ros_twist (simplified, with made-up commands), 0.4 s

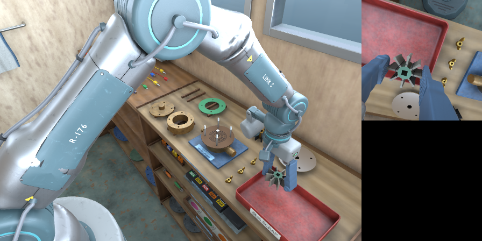R 606 -109 79, 0 0 -100, 3 100 0, 64. Base. Camera 163 -356 676, 41 65 -64, 80 -59 -8

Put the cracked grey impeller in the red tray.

twist: {linear: {x: -0.001, y: 0.002, z: -0.099}, angular: {x: 0.00, y: 0.01, z: 0.01}}
gripper: {position: 0.040}
cmd_vel: {linear: {x: 0.000, y: 0.000}, angular: {z: 0.000}}
